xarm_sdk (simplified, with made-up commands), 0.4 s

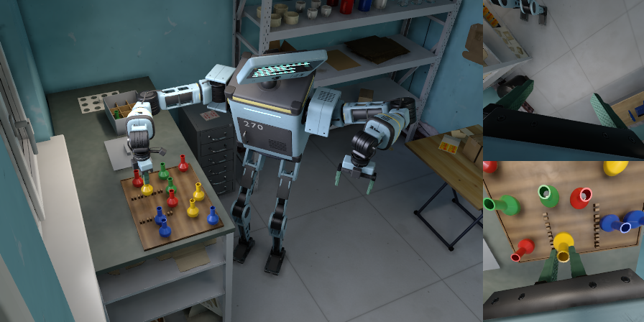R 559 -362 146, 0 0 -100, 64 77 1, 21. L 378 456 263, 0 0 -100, 0 100 0, 110. Base. Camera 1674 485 1376, -72 -27 -64, -38 93 3
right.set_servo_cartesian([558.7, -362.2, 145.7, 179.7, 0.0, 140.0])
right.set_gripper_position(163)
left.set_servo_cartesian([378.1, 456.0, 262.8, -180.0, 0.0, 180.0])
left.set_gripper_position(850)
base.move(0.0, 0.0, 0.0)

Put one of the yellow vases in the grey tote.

right.set_servo_cartesian([495.0, -411.4, 198.2, 179.7, -0.1, 139.9])
right.set_gripper_position(1)
left.set_servo_cartesian([377.9, 455.8, 261.9, -180.0, 0.0, 180.0])
base.move(0.1, -0.1, 0.0)
